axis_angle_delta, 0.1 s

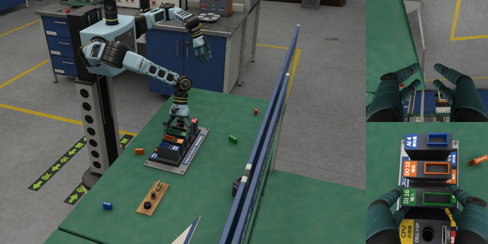R 531 -336 71, 5 -39 -92, -100 -5 -4, 83, tips 19 -49 132, 19 50 132, -19 49 133, -19 -42 133. L 452 297 161, 40 -4 -91, 10 99 0, 25, tips 19 21 131, 19 -20 131, -19 -21 131, -19 20 131. Base. Camera 1007 -1501 939, -30 79 -54, 93 36 -1

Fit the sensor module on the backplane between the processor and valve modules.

right position: 0.1 0.0 -0.2; rotation: -0.94 -0.22 -0.26 0.6; gripper: 7.5; index: 0.0 0.0 0.0; middle: 0.0 0.0 0.0
left position: 0.1 0.0 0.0; gripper: 2.6; thumb: 0.0 0.0 0.0; index: 0.0 0.0 0.0; middle: 0.0 0.0 0.0; ring: 0.0 0.0 0.0
base: 0.0 0.0 0.0
